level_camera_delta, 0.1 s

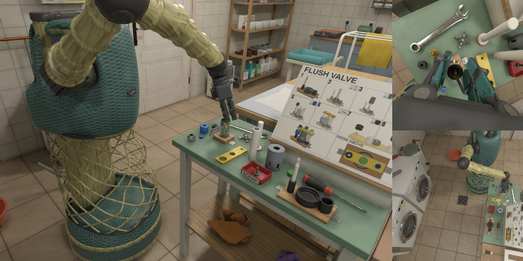R 155 466 990, 32 95 2, 8 0 -100, 36. Camera 587, 2 48 88, 100 -3 0

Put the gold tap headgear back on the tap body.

R501484501500498500500
